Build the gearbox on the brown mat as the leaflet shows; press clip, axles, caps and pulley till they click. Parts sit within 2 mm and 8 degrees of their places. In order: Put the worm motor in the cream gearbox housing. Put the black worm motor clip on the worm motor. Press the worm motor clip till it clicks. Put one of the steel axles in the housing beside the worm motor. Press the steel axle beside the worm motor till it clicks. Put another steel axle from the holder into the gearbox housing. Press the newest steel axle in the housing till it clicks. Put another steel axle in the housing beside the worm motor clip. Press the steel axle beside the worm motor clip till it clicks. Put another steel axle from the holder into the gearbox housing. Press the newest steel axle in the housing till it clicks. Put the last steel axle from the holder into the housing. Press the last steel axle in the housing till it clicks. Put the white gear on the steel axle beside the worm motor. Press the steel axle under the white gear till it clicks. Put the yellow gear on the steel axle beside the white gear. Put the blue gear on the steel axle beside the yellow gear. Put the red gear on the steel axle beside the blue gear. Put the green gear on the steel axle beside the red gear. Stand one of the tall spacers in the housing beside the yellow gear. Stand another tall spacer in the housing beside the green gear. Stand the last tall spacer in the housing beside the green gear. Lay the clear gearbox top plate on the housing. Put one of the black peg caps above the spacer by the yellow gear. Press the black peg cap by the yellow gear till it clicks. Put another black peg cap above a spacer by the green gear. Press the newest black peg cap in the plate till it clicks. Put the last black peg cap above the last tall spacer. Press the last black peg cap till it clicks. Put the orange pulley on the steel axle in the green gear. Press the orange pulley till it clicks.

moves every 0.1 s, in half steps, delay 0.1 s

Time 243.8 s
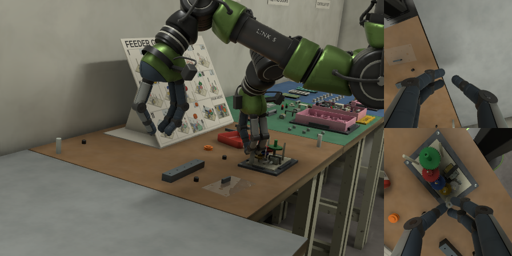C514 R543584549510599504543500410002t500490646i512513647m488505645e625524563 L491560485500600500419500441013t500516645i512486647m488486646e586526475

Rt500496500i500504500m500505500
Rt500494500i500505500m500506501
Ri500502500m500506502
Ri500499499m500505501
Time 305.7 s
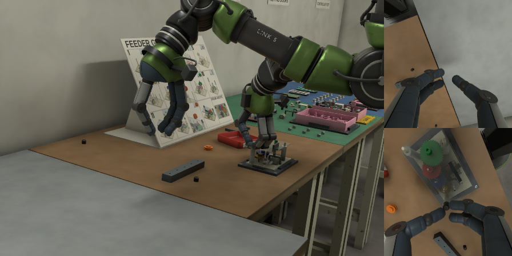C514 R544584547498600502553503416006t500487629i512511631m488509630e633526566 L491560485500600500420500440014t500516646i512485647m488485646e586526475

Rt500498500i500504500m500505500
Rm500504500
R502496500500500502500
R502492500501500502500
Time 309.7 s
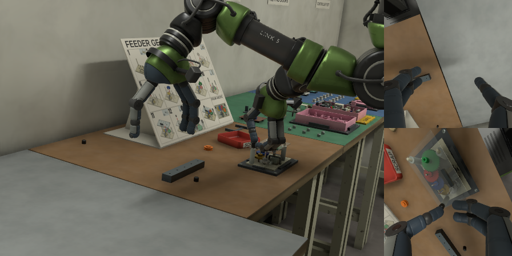C514 R547582546487597520552524418014t500484633i512515631m488515630e636526566 L493561487500600500420500440097t500558645i512444647m488445646e587526475

R501476502 L520514526500498500500t500488499i500512498m500513496
R503460505t500497499 L520514526t500488495i500512494m500512492
R507452514t500501495 L520516526t500488489i500513488m500513485
R515454531498502500500t500503495 L520516526t500487485i500513486m500512487
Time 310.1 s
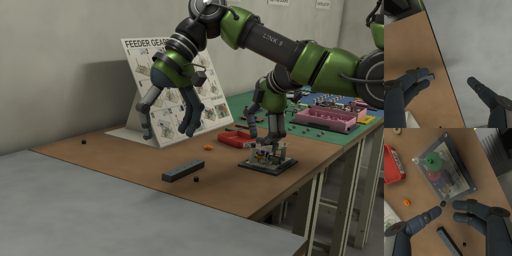C514 R547577546488598519552522418018t500480635i512515631m488515630e636526566 L495563491500600500420500440066t500543643i512459643m488461641e589526474

R528460561497506497500t500503496 L520516526t500488489i500511490m500511492
R542466589495510497500 L520516526t500489494i500510495m500511498
R551470612493514496500 L520518526t500490498i500509499m500512500
R557476626491514496500 L520518526500498502500t500492499i500506499m500505500
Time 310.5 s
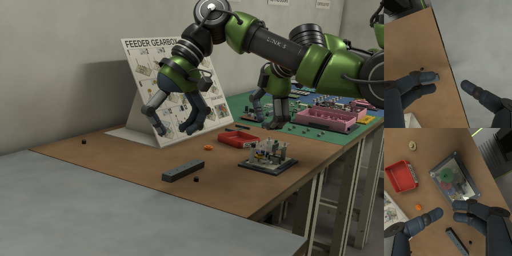C514 R551571557490598517549519415015t500484630i512515631m488515630e641526570 L498566496500600500420500440038t500529630i512473631m488475631e591526473

R558480630491516496500 L519518523t500494499i500506499m500505499
R560484632491516496500 L519520523t500495500i500505500
R558486632493516496500 L519520523t500498499i500502499m500503499
R558488632493514496500 L519520523t500498500i500503500m500501500
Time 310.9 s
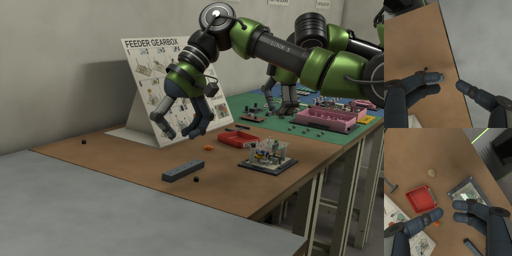C514 R561567579494599511542513410015t500484630i512515631m488515630e654525573 L501569500499600499421499439023t500521629i512480631m488481630e592526472

R558490630493514496500 L517520523t500498499i500501499m500501499
R560492630493514496500 L517520523t500499500i500502500m500500501
R560496632493516496500 L517522523500498500500t500498500m500502500
R558498630493516496500 L519522523t500501501i500499501m500499501
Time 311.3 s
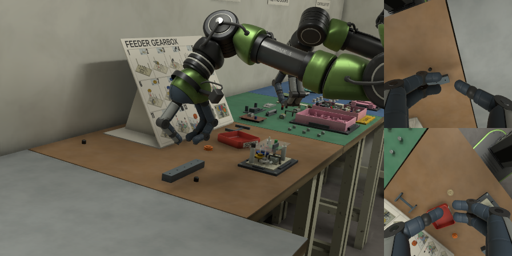C514 R572566603498600505534506406015t500484630i512515631m488515630e662524566 L504573504499600499421499439020t500519629i512482630m488482631e593526472

R552502620493514496500 L519522521t500500501i500500501m500501500
R546504604494512499500 L517522521m500499500
R535508581496508499500 L517522521
R525508558498506500500 L517522521
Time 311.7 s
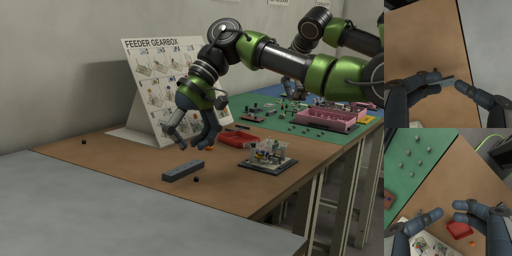C514 R579566620499600501527501404015t500484630i512515631m488515630e659524562 L507577508499600499421499438020t500519630i512482631m488482631e593526471

R515506532 L517522521501498502500
L516522518
L516524518
L516524518
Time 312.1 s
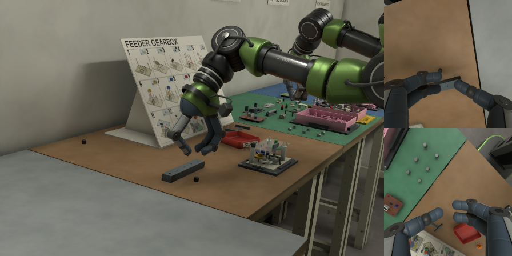C514 R581567626500600500525500403015t500484630i512515631m488515630e656525561 L509580511498600500422498438021t500519630i512482631m488482631e593526470

L514522518
L513518516
L510516511
L506512508
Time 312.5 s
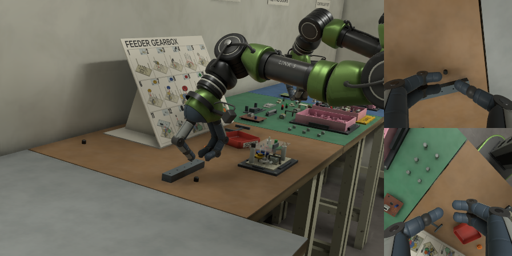C514 R581567626500600501525501403015t500484630i512515631m488515630e657525561 L512584514498600500422498438021t500519630i512482631m488482631e593526470

hold
L504502501
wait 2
R502500499
hold
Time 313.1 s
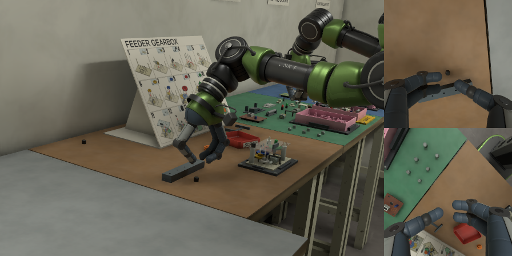C514 R581567626500600501525501403015t500484630i512515631m488515630e657525561 L512586515498600500422498438021t500519630i512482631m488482631e592526470

R503500497
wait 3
L497510503
L494522507
L494534509
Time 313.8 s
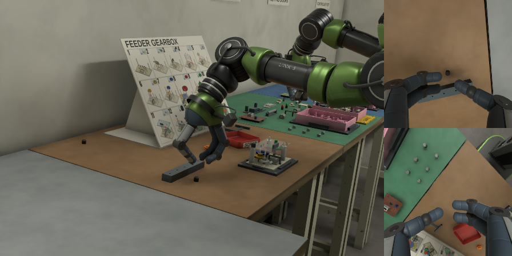C514 R581567626500600501525501403015t500484630i512515631m488515630e657525561 L512586515498600500422498438021t500519630i512482631m488482631e592526470

L494536509
L497538505
L500536502
L500532500
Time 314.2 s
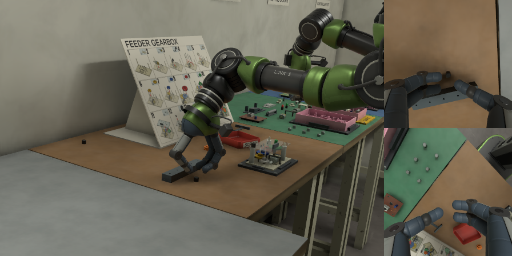C514 R581567626500600501525501403015t500484630i512515631m488515630e657525561 L511593517498600500422498438021t500519630i512482631m488482631e590526472

L500524500
L500514500
hold
L502502499
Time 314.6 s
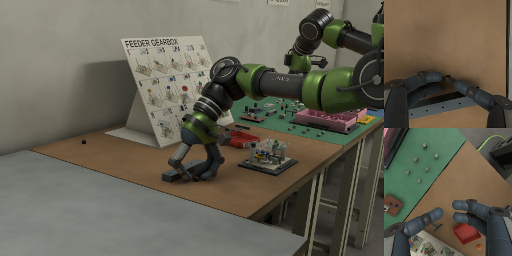C514 R581567626500600501525501403015t500484630i512515631m488515630e657525561 L510597517498600500422498438020t500519630i512482631m488482631e590526473

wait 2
Lt500495500i500506500m500505500
hold
Lt500495500m500505500
Lt500495500i500506499m500505500
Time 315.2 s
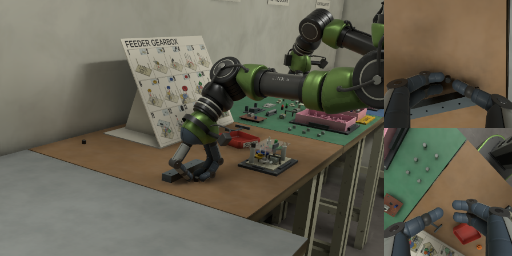C514 R581567626500600501525501403015t500484630i512515631m488515630e657525561 L510597517498600500422498438012t500515629i512486631m488485631e590526473

Lt500495500i500506499m500505500
Lm500505500
Lt500501500i500499500m500505500
Li500499500m500505500
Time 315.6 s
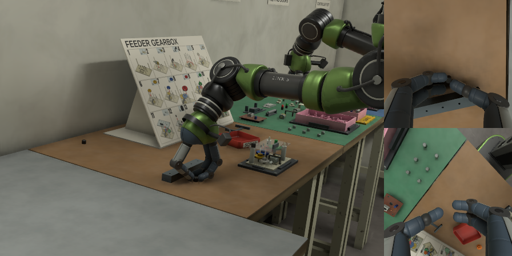C514 R581567626500600501525501403015t500484630i512515631m488515630e657525561 L510597517498600500422498438004t500512629i512490631m488491631e590526473

Lt500499500i500501500m500500499
Lt500498500i500503499m500499499
L502498499
L502494499
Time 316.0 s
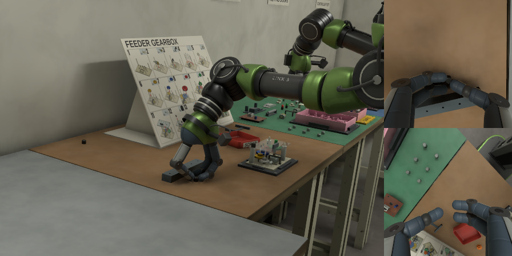C514 R581567626500600501525501403015t500484630i512515631m488515630e657525561 L511597517498600500422498438004t500512629i512490631m488492630e590526473

L502484499
L502474500
L502466500
L502466500
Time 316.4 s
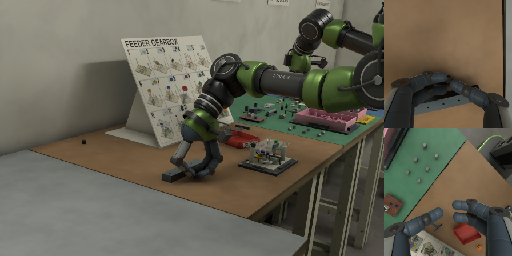C514 R581567626500600501525501403015t500484630i512515631m488515630e657525561 L511594517498600500422498438004t500512629i512490631m488492630e590526472

L500472498
hold
hold
hold
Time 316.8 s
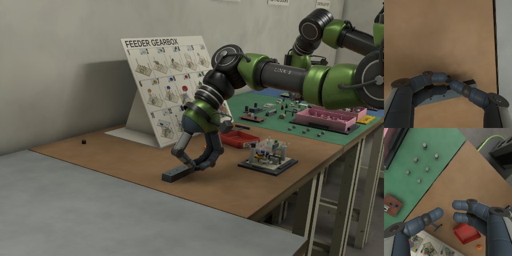C514 R581567626500600501525501403015t500484630i512515631m488515630e657525561 L511590517498600500422498438004t500512629i512490631m488492630e590526472

hold
L507480504
L517460513500504500500
L542444531500510500500
L567442552500516500500
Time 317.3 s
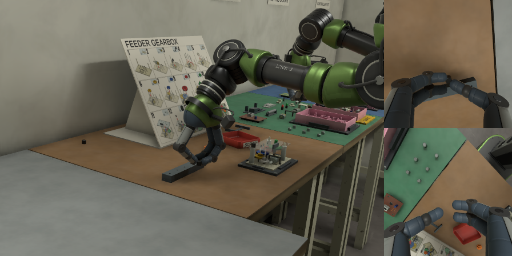C514 R581567626500600501525501403015t500484630i512515631m488515630e657525561 L512586518498600500421498438004t500512629i512490631m488492630e591526472

L590448570500520500500
L601458581500522500500
L611470585500522500500
L614480588500522500500
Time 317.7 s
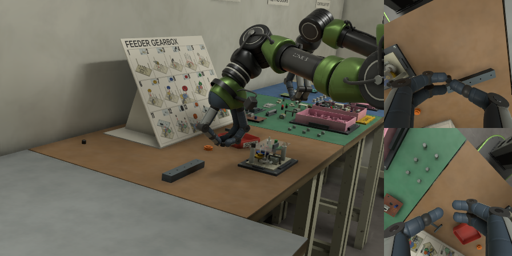C514 R581567626500600501525501403015t500484630i512515631m488515630e657525561 L526578530497600500415497448004t500512629i512490631m488492630e592526468

L614488588500524498500
L614494590500524498500
L614500590500524498500
L614506590500522498500
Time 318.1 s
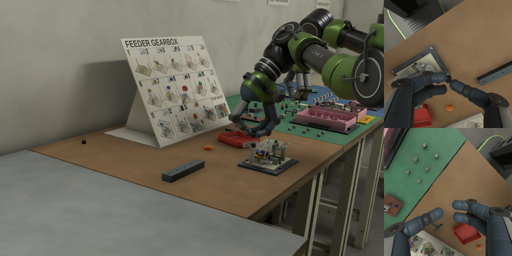C514 R581567626500600501525501403015t500484630i512515631m488515630e657525561 L545576545497600500409497460004t500512629i512490631m488492630e589526469

L603514581500522498500
L590522570502518499500
L566526551502514499500
L545526534502510499500
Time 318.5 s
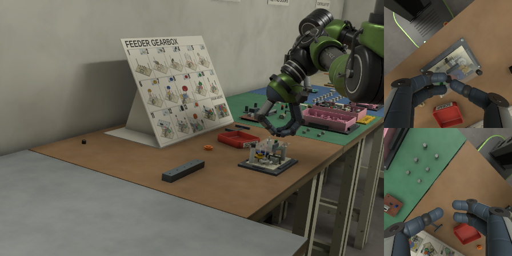C514 R581567626500600501525501403015t500484630i512515631m488515630e657525561 L561578558496600500404497471004t500512629i512490631m488492630e587526477

L524516518
L511508505500504500500
hold
L500500498
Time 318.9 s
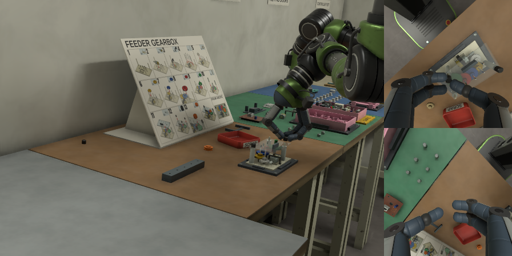C514 R581567626500600501525501403015t500484630i512515631m488515630e657525561 L566581562497600500403497474004t500512629i512490631m488492630e587526480

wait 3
L500500498
L501502496
L501504496500500498500
L502506499
L500506502
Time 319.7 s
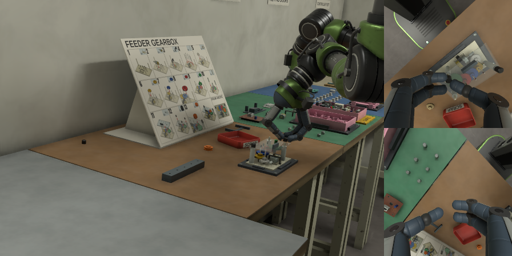C514 R581567626500600501525501403015t500484630i512515631m488515630e657525561 L566582562497600500403497475004t500512629i512490631m488492630e587526479

L500508502
L500508500
L502510499
hold
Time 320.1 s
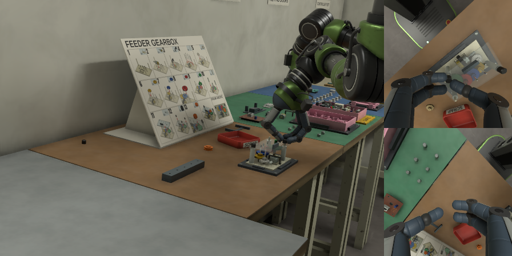C514 R581567626500600501525501403015t500484630i512515631m488515630e657525561 L565583562498600500403498475004t500512629i512490631m488492630e587526480

hold
L500500498
hold
hold
hold
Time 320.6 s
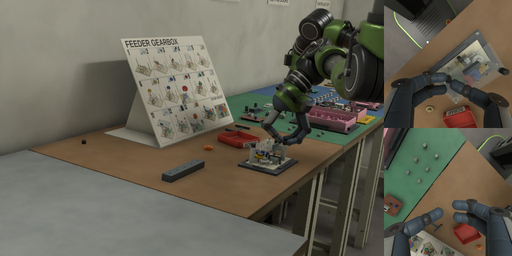C514 R581567626500600501525501403015t500484630i512515631m488515630e657525561 L565584562498600501403498475004t500512629i512490631m488492630e587526480

hold
L500502498
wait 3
Li500501500
Lt500499500i500501500
Lt500502500i500498500m500498500
Lt500503500i500497500m500497500
L500500498t500505500i500496500m500495500
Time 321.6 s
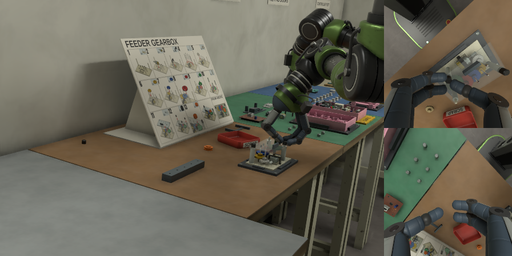C514 R581567626500600501525501403015t500484630i512515631m488515630e657525561 L565584562498600500403498475004t500512629i512489631m488492630e587526480

Li500496500
Lt500504500
Lt500503500
L500498498500500502500
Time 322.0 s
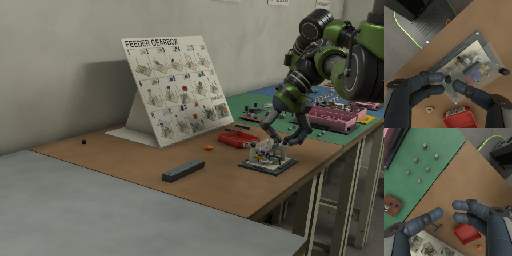C514 R581567626500600501525501403015t500484630i512515631m488515630e657525561 L565584562498600500403498475013t500516629i512485631m488487630e587526480

L500494498499504504500
L503488497500508508500t500499500m500499500
L503484497499514512500m500498500
L505484495499518514500
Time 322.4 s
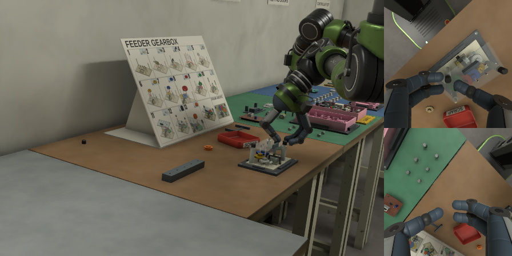C514 R581567626500600501525501403015t500484630i512515631m488515630e657525561 L565584562496600500403496476015t500518629i512484631m488487630e587526480

L512488495496520516500m500499501
L516492494496522517500
L522494493496522517500
L520498493498520516500
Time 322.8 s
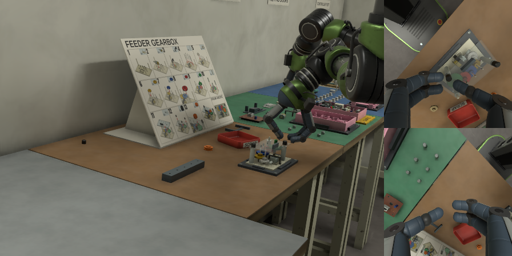C514 R581567626500600501525501403015t500484630i512515631m488515630e657525561 L566581561487599499402487487015t500517629i512484631m488485631e587526478

L516502494499516514500
L510504494
L505506497499506504500
L501512496
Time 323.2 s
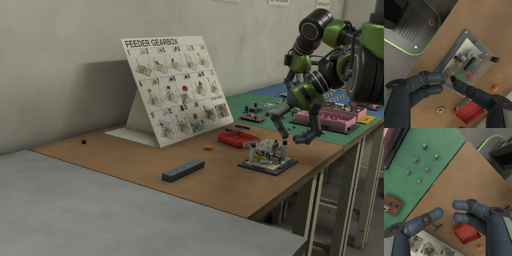C514 R582567626500600501525501403015t500484630i512515631m488515630e657525561 L569581560478598500402478497015t500517629i512484631m488485631e587526476

L499520496
L500528494
L500536492
L500538492t500501503
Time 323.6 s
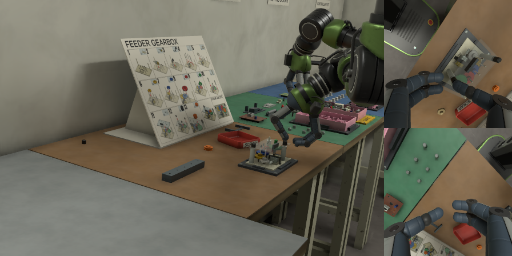C514 R582567626500600501525501403015t500484630i512515631m488515630e657525561 L569583560478597500403478498014t500516627i512484631m488485631e587526475

L502536492
L502534492t500501506
Lt500501508
hold
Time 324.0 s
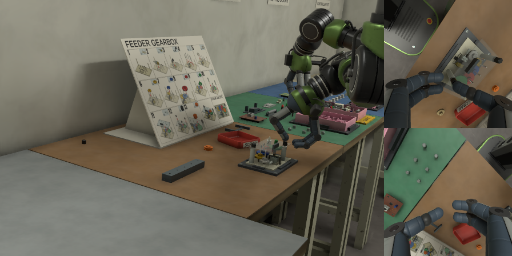C514 R582567625500600501525501403015t500484630i512515631m488515630e657524561 L569584560476597501403476498014t500516625i512484631m488485631e587526475

Lt500502509
Lt500505510i500498500m500497500
L501526494t500506510
L501518494t500507510
R498500501 L501510496
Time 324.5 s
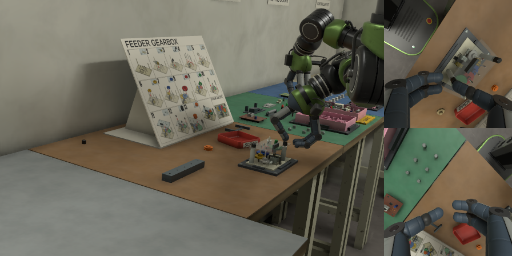C514 R582567625500600501525501403015t500484630i512515631m488515630e657525561 L569583560476597501403476498016t500516627i512483631m488483631e587526475

L501502496t500507509
L499496498t500507507
L498488500t500508506
L496474499t500507504
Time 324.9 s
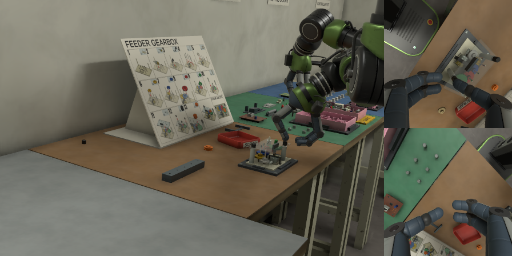C514 R582567626500600501525501403015t500484630i512515631m488515630e657525561 L570582560477597500403477499019t500518633i512483631m488482631e587526475

L496460499t500502498
L488450499t500496494
L471452499500498500500t500495494
L440450501503494497500
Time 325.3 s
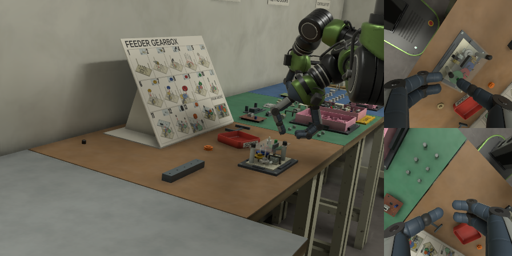C514 R581567626500600501525501403015t500484630i512515631m488515630e657525561 L569577560478598500402478499023t500523634i512483631m488482631e587526475

L410450504503490495500t500499498
L386448504506488493500
L375452506506488493500
L369454504506488493500
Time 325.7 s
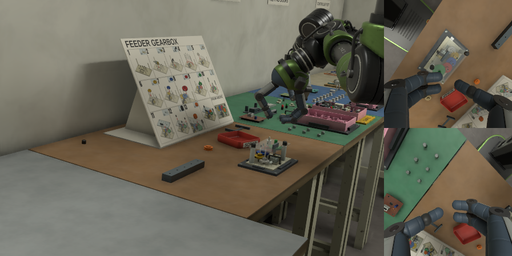C514 R581567626500600501525501403015t500484630i512515631m488515630e657525561 L556568561481598500402481494020t500519630i512483631m488482631e587526476

L367456506506486493500
L365458505506486493500
L365460505506486493500
L365462503505486495500
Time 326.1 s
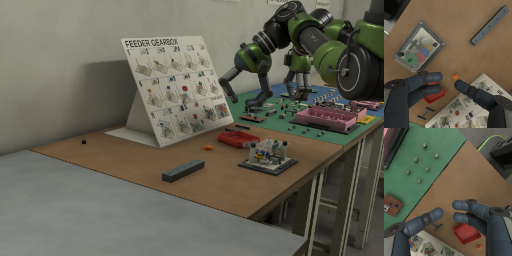C514 R581567626500600501525501403015t500484630i512515631m488515630e657525561 L533561562486599502402487486020t500519630i512483631m488482631e584526483

L365464503507486496500
L363466503507486496500
L363468505508486494500
L363468505508486494500
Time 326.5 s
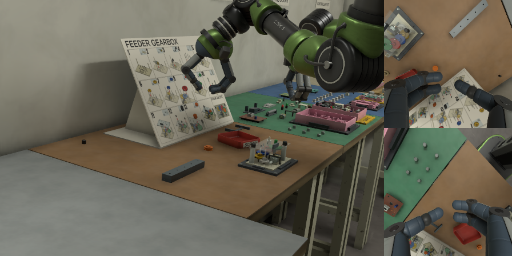C514 R581567626500600501525501403015t500484630i512515631m488515630e657525561 L511555563490599505403491478020t500519630i512483631m488482631e576524493

L363470505508488494500
L363472505507488496500
L363474505507486496500
L363476505507486496500
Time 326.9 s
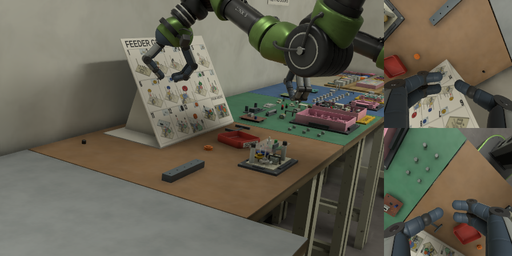C514 R581567626500600501525501403015t500484630i512515631m488515630e657525561 L487550564494599509405497470020t500519630i512483631m488482631e563519503

L363476503507486496500
L361480504509486496500
L363482503509486496500
L375486504509488496500
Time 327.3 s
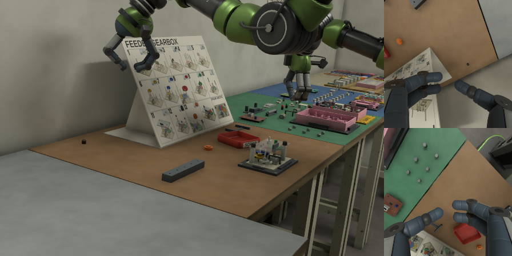C514 R581567626500600501525501403015t500484630i512515631m488515630e657525561 L464547566497599512407501462020t500519630i512483631m488482631e546509510

L392492502507490498500
L419498502505492497500
L442500502504494499500
L469500501
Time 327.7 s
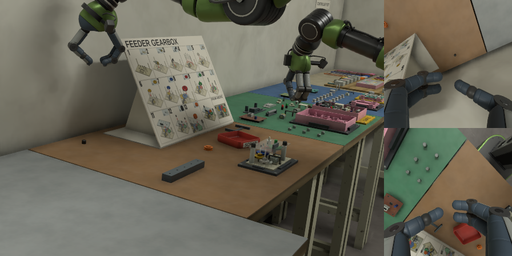C514 R581567626500600501525501403015t500484630i512515631m488515630e657525561 L444545566498599516410506457020t500519630i512483631m488482631e531497515

hold
hold
hold
hold
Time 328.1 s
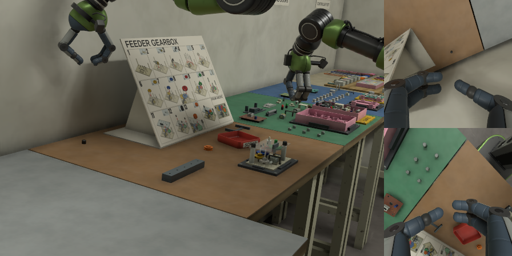C514 R581567626500600501525501403015t500484630i512515631m488515630e657525561 L440546567498598517411506455020t500519630i512483631m488482631e528493516

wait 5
R502498499 L502502499
Re495510503 L502508500e498504501
Re493518504 L502516499e498512501
Re492526506 L502522499e498522501
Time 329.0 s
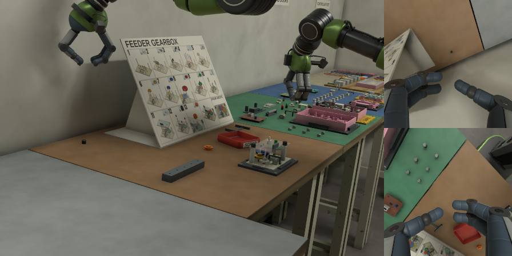C514 R581567626500600501525501403015t500484630i512515631m488515630e657525561 L440546567498598517411506455020t500519630i512483631m488482631e528494516

Re490532506 L502528499e498528501
R500496500e488538507 L502532499e498532501
Re487544509 L502538499e498538501
Re485548511 L502542499e498542501
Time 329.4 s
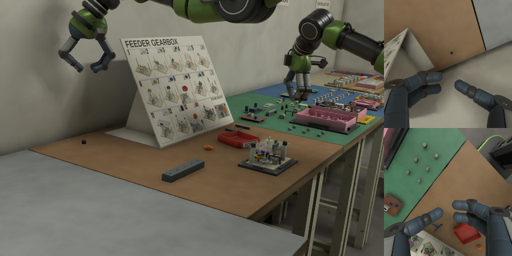C514 R581567626500600501525501403015t500484630i512515631m488515630e656530561 L440551567498598517411506455020t500519630i512483631m488482631e528498516

Re483552512 L502546499e498546501
Re480556514 L502550499e498548501
Re480558514 L502552499e498550501
Re478558515 L500554498e498550501
